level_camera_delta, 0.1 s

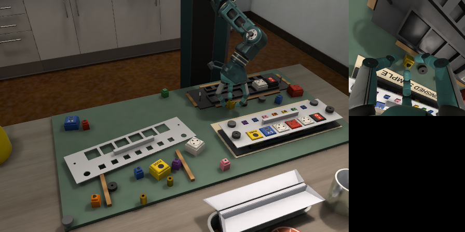R 203 660 956, 0 100 0, 90 0 43, 41, tips 0 -29 152, 24 14 152, -26 15 152. Base. Camera 1457, 0 61 79, 100 1 0

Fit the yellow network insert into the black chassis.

R500506500500500500472t500508498i490494496m511494496 B500500500
